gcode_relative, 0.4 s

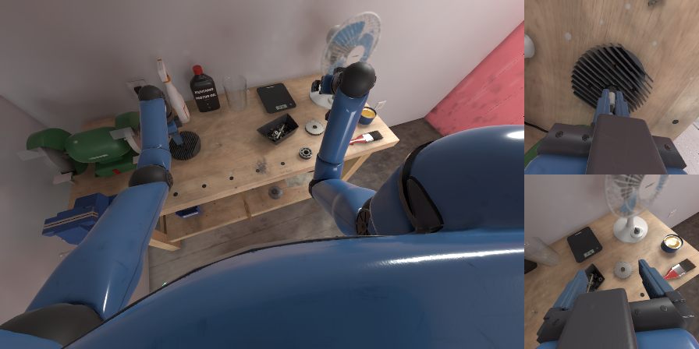R 553 -416 1178, 71 -30 -64, -39 -92 0, 94. L 706 166 950, 0 0 -100, -99 -12 0, 11. Camera 92 -21 1585, 46 -15 -88, -32 -95 0

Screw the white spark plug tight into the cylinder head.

T1 G91 G1 X0.1 Y0.2 Z0.0
T2 G91 G1 X-0.3 Y-0.1 Z0.0 A0.0 B0.0 C-0.2 S21.1
